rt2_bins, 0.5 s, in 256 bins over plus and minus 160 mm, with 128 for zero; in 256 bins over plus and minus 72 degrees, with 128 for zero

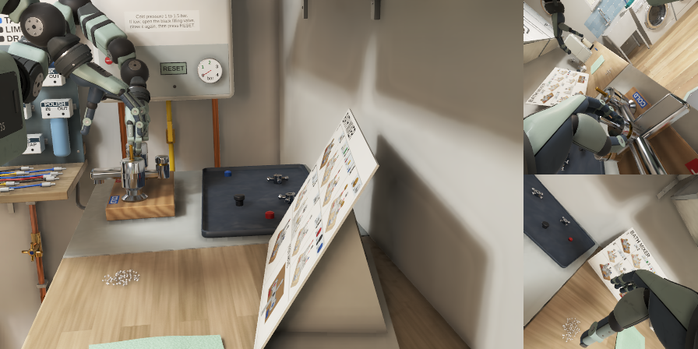R 403 -209 248, 0 0 -100, 100 0 0, 81, tips 13 -10 103, 18 89 104, 3 90 105, -11 90 102. L 348 175 129, -3 -7 -100, -28 96 -5, 29, tips 12 -20 104, 20 -61 105, 5 -60 105, -8 -34 54. Base. Camera 663 -1212 433, -1 97 -26, 100 0 -2

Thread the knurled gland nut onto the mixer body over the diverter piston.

0 128 128 128 128 128 128 0 128 128 128 128 128 128 128 128 128 128 128 128 128 128 128 128 124 68 212 128 128 128 128 129 128 128 128 128 128 128 126 128 128 128
